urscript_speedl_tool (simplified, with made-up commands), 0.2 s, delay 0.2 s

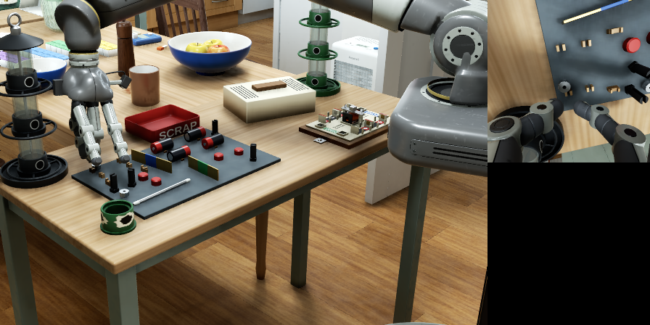R -322 585 1327, -1 99 -17, 55 -14 -83, 12, tips 0 -19 176, 30 119 162, 0 17 178, -30 125 157. Base. Camera 1403, 0 42 91, 100 -1 0

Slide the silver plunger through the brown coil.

speedl(in_tool([0.005, -0.011, 0.050, 0.02, 0.04, 0.00]), a=5)
rq_move(245)
set_thumb([0.000, 0.002, 0.003])
set_index([0.000, 0.000, 0.000])
set_middle([0.000, -0.002, 0.000])
set_ring([0.000, 0.000, 0.000])
set_base([0.000, 0.000, 0.00])
